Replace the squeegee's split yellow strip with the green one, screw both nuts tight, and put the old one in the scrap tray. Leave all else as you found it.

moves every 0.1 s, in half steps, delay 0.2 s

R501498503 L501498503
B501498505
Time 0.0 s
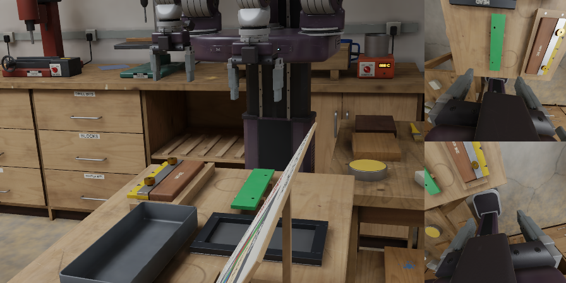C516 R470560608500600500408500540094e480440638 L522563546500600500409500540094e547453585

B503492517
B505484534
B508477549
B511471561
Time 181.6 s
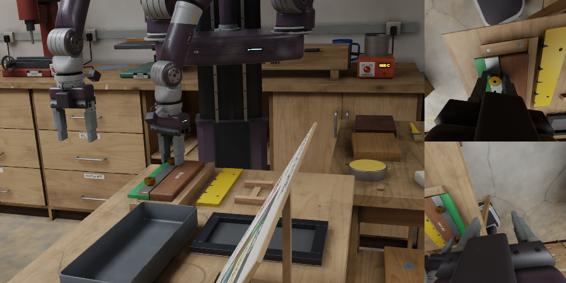C516 R414584554500600500404500528070e433470590 L468608573500600500586500448035e500494598

L501498503501386498500
L504498502501386498500
L504498502498384499500
L502498501498386499500
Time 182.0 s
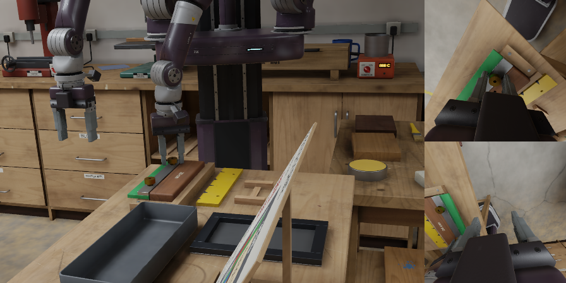C516 R414584554500600500404500528070e433470590 L468608573500600500596500528035e500494598

L501498503500386500500
L501498503500386500500
L502498501500384500500
L502498501500386500500
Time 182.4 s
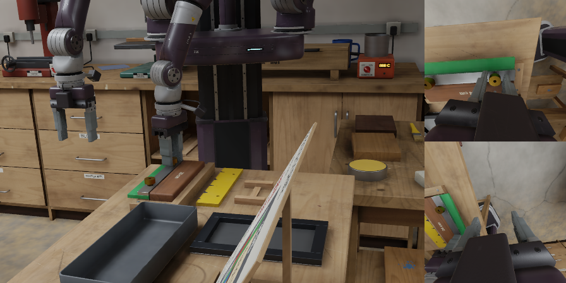C516 R414584554500600500404500528070e433470590 L468608573500600500544500590035e500494598

L504500502500386500500
L503500503500386500500
L501498503500386500500
L501498503500388500500
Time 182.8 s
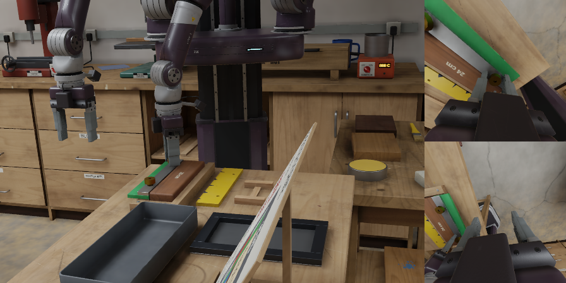C516 R414584554500600500404500528070e433470590 L468608573500600500463500593035e500494598

L502498501500386500500
L504498502500386500500
L502498501500384500500
L501498503500386500500
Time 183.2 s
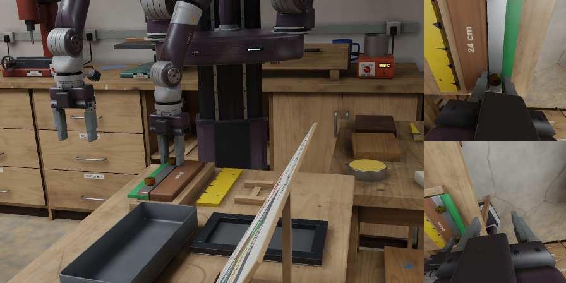C516 R414584554500600500404500528070e433470590 L468609573500600500406500535035e500494598

L501498503500386500500
L501498503500386500500
L502498501500386500500
L504498502500384500500
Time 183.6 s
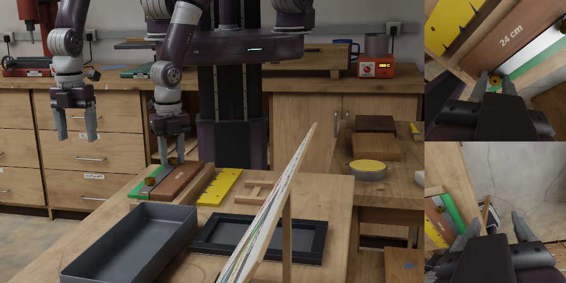C516 R414584554500600500404500528070e433470590 L468608573500600500411500454035e500494598

L504498502498386499500
L501498503498394499500
L501498503500432500500
L501498503500474500500
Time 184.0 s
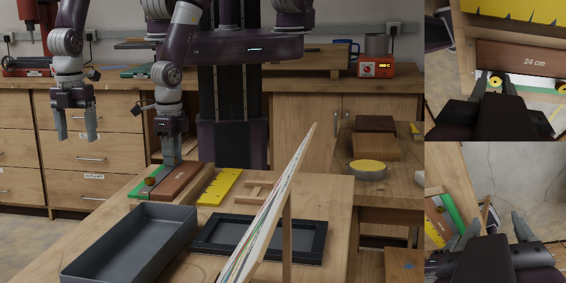C516 R414584554500600500404500528070e433470590 L468608573500600500474500403035e500494598

hold
L502498501500502500481
hold
L503500503
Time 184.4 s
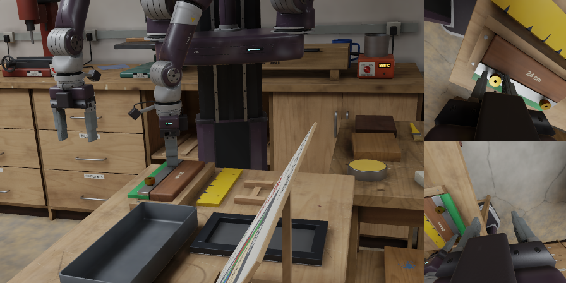C516 R414584554500600500404500528070e433470590 L468608573500600500505500400035e500494598

hold
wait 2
L503500503500544500500
L503500503500586500500
L503500503499606502500
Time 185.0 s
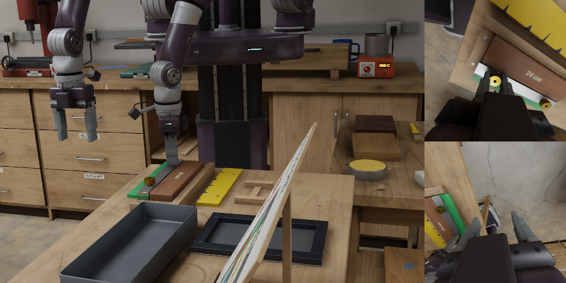C516 R414584554500600500404500528070e433470590 L468608573500600500504500400025e500494598

Re500502500 L503500503499608502500e495498496
L503500503500608500500
L503500503500608500500
L503500503502610501500
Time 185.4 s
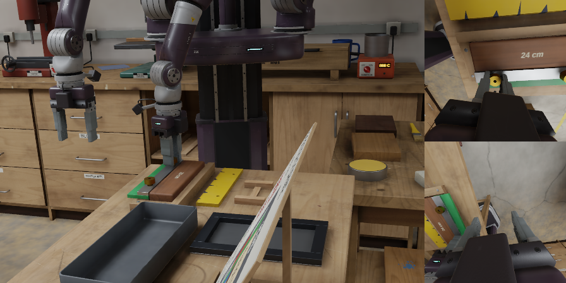C516 R414584554500600500404500528070e433470590 L468608573500600500439500421025e500494598

L503500503502610501500
L503500503500608500500
L503500503500608500500
L503500503500608500500
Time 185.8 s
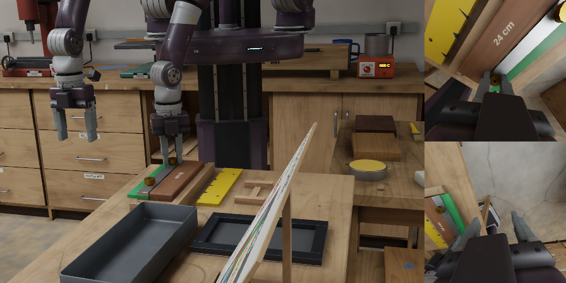C516 R414584554500600500404500528070e433470590 L468609573500600500401500488025e500493598

L503500503500610500500
L503498503502608501500
L503498503502608501500
L503498503502608501500
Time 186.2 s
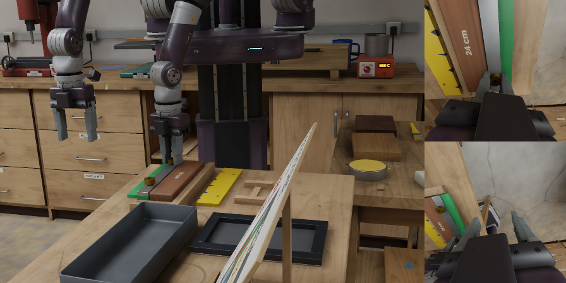C516 R414584554500600500404500528070e433470590 L468609573500600500421500562025e499493598

L503498503500608500500
L501498503502608501500
L503498503502608501500
L503498503502608501500
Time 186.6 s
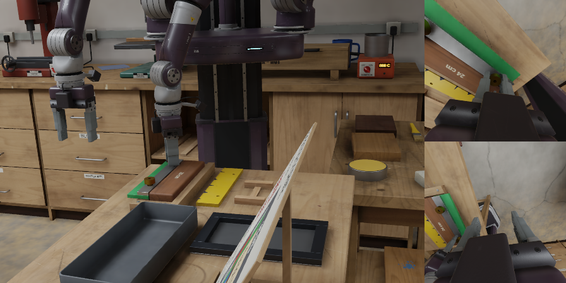C516 R414584554500600500404500528070e433470590 L468609573500600500488500599025e499494598

L503498503500604500500
L503498503500578500500
L503498503502550501500
L503498503502538501500
